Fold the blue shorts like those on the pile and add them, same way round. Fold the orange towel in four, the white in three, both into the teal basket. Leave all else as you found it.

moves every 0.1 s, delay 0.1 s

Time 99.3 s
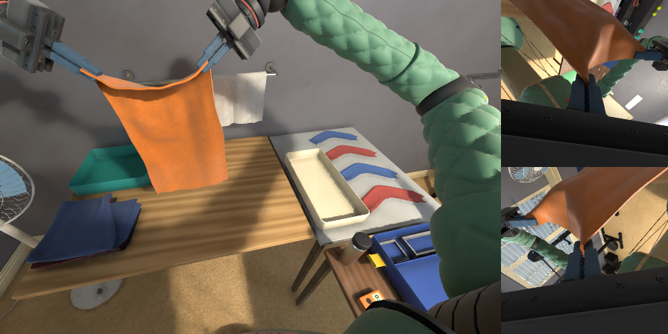C544 R475533362430561463565576502003e628550362 L426534352579561493561424523003e312523253

R510525494 L510525494e500507505
R507520496 L507520496
R505513497 L504512497
R503507498 L503506498
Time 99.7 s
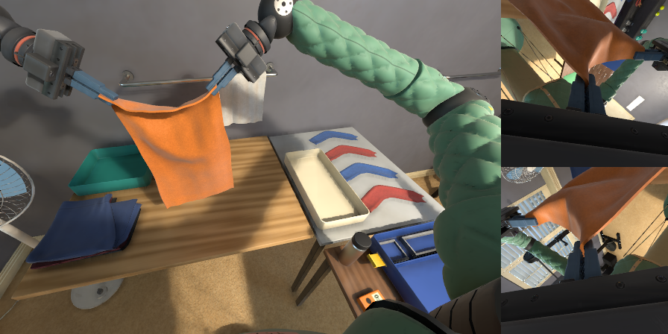C544 R478543360430561463565576502003e632555360 L429543350579561493561424523003e311526252

hold
R502499499
hold
hold
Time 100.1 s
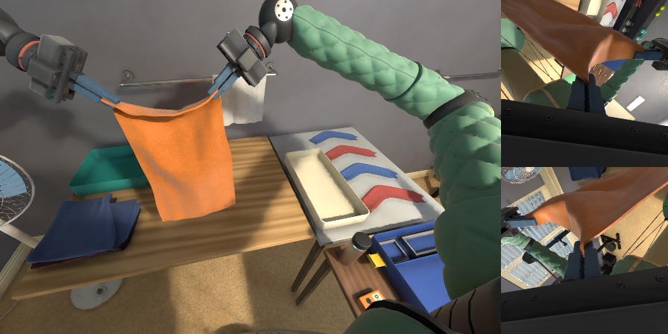C544 R478544360430561463565576502003e633555360 L429544350579561493561424523003e311526252

hold
hold
R502499499
R503499500 L502499498
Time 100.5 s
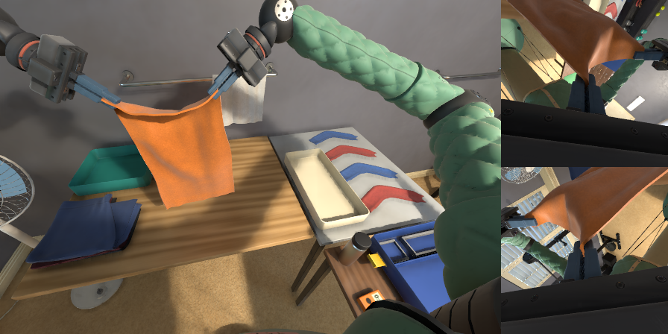C544 R478544360430561463565576502003e633555360 L429544350579561493561424523003e311526252

hold
R502498500 L502499499
hold
hold
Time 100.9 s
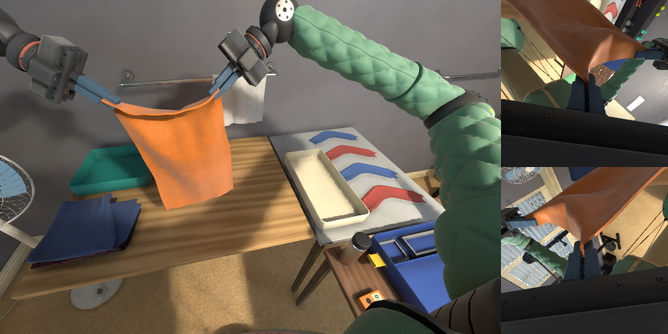C544 R479543361430561463565576502003e633555359 L429544350579561493561424523003e311526252

hold
hold
hold
hold
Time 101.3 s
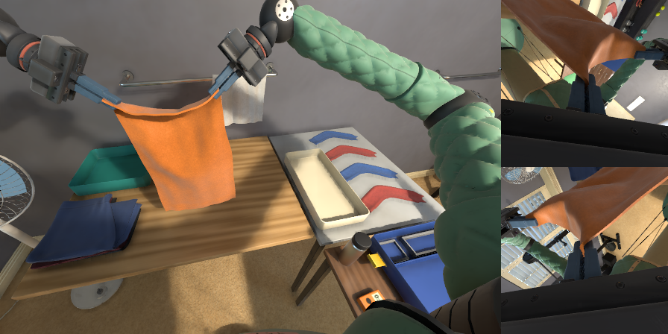C544 R479543361430561463565576502003e633555359 L429544350579561493561424523003e311526252

hold
hold
hold
hold
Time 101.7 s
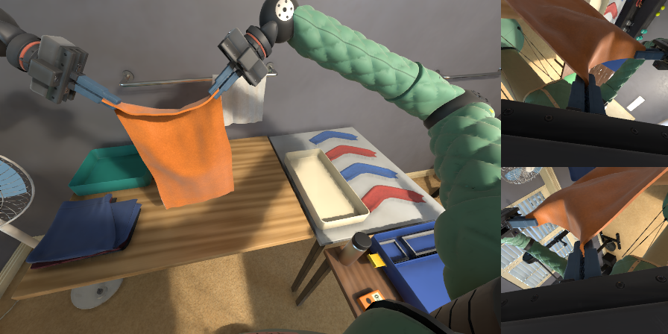C544 R479543361430561463565576502003e633555359 L429544350579561493561424523003e311526252

hold
hold
hold
hold
